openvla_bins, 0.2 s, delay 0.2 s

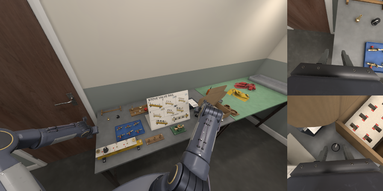R 551 189 976, 17 44 88, 92 25 -31, 48. L -393 299 753, -14 47 87, 94 -21 27, 42. Base. Head -20 39. Camera 799, 0 -78 -63

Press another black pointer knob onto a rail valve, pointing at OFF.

128 132 130 128 128 128 112 128 128 128 128 128 128 98 128 128 128 128 128
